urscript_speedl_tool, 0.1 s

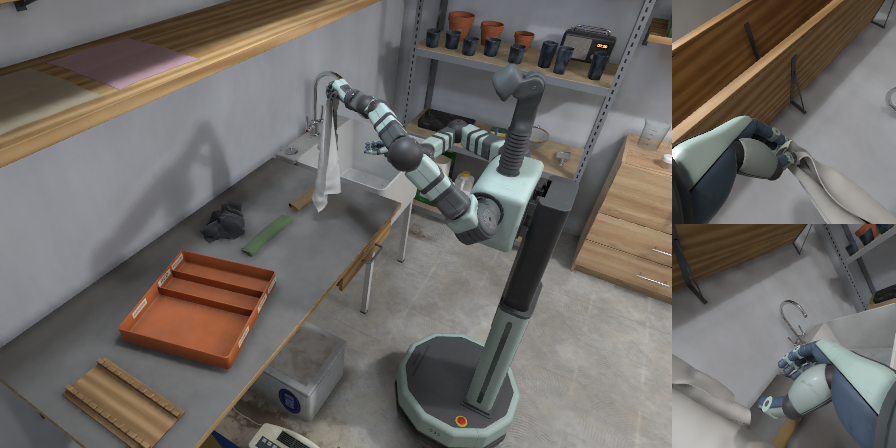R 148 878 1571, -99 7 13, 13 6 99, 44, tips 13 11 104, 18 68 105, 4 68 105, -10 68 102. L 12 653 1529, -46 63 63, 36 78 -51, 0, tips 14 -39 102, 19 -49 106, 4 -49 104, -10 -39 100. Base. Camera 2039, 2 62 78, 100 -3 0

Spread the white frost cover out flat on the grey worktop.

speedl(in_tool([-0.065, 0.009, -0.054, 0.01, -0.02, 0.17]), a=5) # right
rq_move(108) # right
set_thumb([0.000, 0.000, 0.000]) # right
set_index([0.000, 0.000, 0.000]) # right
set_middle([0.000, 0.000, 0.000]) # right
set_ring([0.000, 0.000, 0.000]) # right
speedl(in_tool([0.004, -0.032, -0.021, 0.00, 0.00, 0.00]), a=5) # left
rq_move(255) # left
set_thumb([0.000, 0.000, 0.000]) # left
set_index([0.000, 0.000, 0.000]) # left
set_middle([0.000, 0.000, 0.000]) # left
set_ring([0.000, 0.000, 0.000]) # left
set_base([0.000, 0.000, 0.00])
